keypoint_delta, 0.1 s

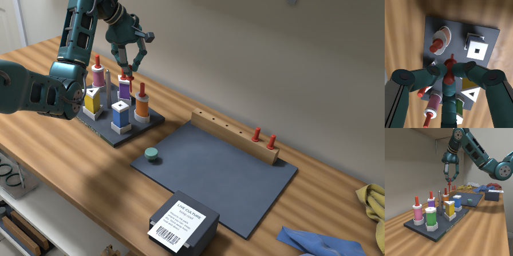R -131 500 911, 13 99 7, -89 15 -44, 8, tips 0 -12 152, 11 6 153, -11 6 152. Base. Camera 711, 6 61 79, 100 -10 0

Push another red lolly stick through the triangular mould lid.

R436500512491503495507500502t500511495i486492492m513492492 B500500500
